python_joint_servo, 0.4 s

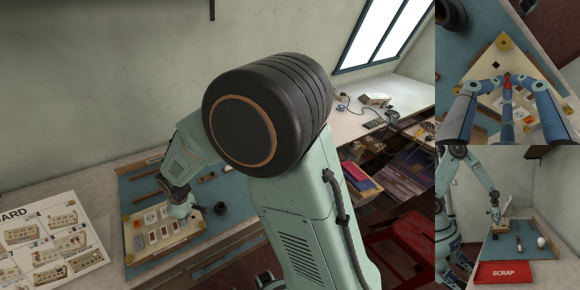R joints -28 21 122 -6 29 -77, 341 199 100, 1 2 -100, -34 94 2, 11, tips 0 -13 146, 12 6 146, -12 7 146. Torso joints 260. Base. Camera 50 180 732, 67 -26 -70, -36 -93 0
arm.servo_j([-0.491, 0.369, 2.125, -0.110, 0.501, -1.336])
arm.gripper.move(0.011)
arm.move_thumb(0.000, -0.013, 0.146)
arm.move_index(0.012, 0.006, 0.146)
arm.move_middle(-0.012, 0.007, 0.146)
torso.move(0.260)
base.move(0.000, 0.000, 0.000)

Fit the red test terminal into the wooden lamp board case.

arm.servo_j([-0.490, 0.383, 2.126, -0.113, 0.485, -1.331])
arm.gripper.move(0.000)
arm.move_thumb(0.000, 0.000, 0.138)
arm.move_index(-0.007, -0.003, 0.135)
arm.move_middle(0.006, -0.004, 0.135)
